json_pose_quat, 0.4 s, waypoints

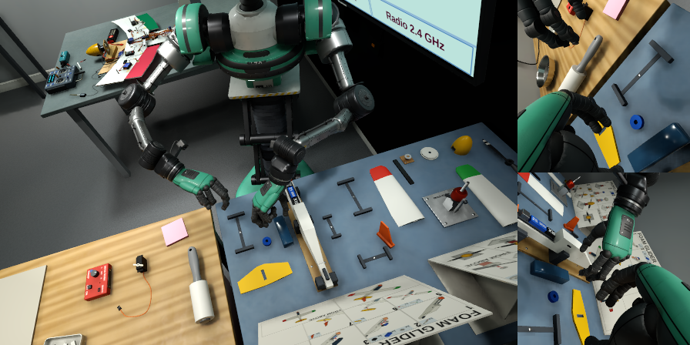R 574 -113 161, 39 27 -88, 15 93 35, 44, tips 15 17 124, 24 77 125, 6 77 125, -10 40 66, -21 39 59. L 595 52 118, 27 24 -93, -37 92 13, 48, tips 15 -15 124, 24 -78 125, 7 -78 125, -10 -40 66, -21 -39 60. Base. Camera 984 132 861, -59 -14 -79, -5 99 -14
{"right": {"position": [0.574, -0.113, 0.161], "rotation": [0.185, 0.108, 0.964, 0.160], "gripper": 0.044, "thumb": [0.015, 0.017, 0.124], "index": [0.024, 0.077, 0.125], "middle": [0.006, 0.077, 0.125], "ring": [-0.010, 0.040, 0.066], "little": [-0.021, 0.039, 0.059]}, "left": {"position": [0.595, 0.052, 0.118], "rotation": [0.156, -0.177, 0.967, 0.097], "gripper": 0.048, "thumb": [0.015, -0.015, 0.124], "index": [0.024, -0.078, 0.125], "middle": [0.007, -0.078, 0.125], "ring": [-0.010, -0.040, 0.066], "little": [-0.021, -0.039, 0.060]}, "base": [0.000, 0.000, 0.000]}

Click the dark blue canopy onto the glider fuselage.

{"right": {"position": [0.574, -0.112, 0.162], "thumb": [0.015, 0.018, 0.124], "ring": [-0.010, 0.040, 0.067], "little": [-0.021, 0.039, 0.060]}, "left": {"position": [0.582, 0.061, 0.079], "rotation": [0.159, -0.182, 0.966, 0.096], "index": [0.024, -0.078, 0.126], "ring": [-0.010, -0.040, 0.067], "little": [-0.021, -0.039, 0.059]}}
